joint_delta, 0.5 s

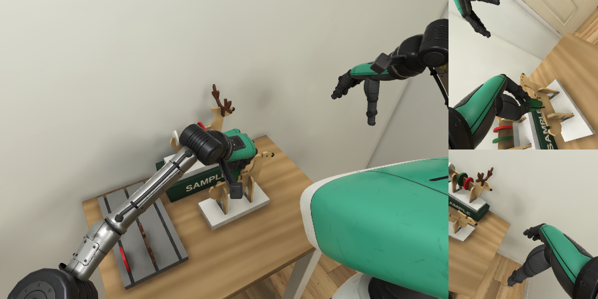R joints 95 60 -31 118 -101 115 -136, 453 -266 318, 0 0 -100, 100 0 0, 96, tips 15 -12 123, 21 106 124, 4 106 125, -13 107 122, -28 104 102. L joints 101 47 -70 117 87 -60 -18, 505 15 188, 39 -5 -92, -11 99 -11, 2, tips 16 -36 124, 25 -52 126, 6 -54 125, -10 -42 57, -22 -41 53. Torso joints 157. Base. Camera 51 272 730, 65 -32 -68, -43 -90 2

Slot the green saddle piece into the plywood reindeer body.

Rt500500500 L484508493513479517510499t502491497i498505498m500504498r500500500l500500500
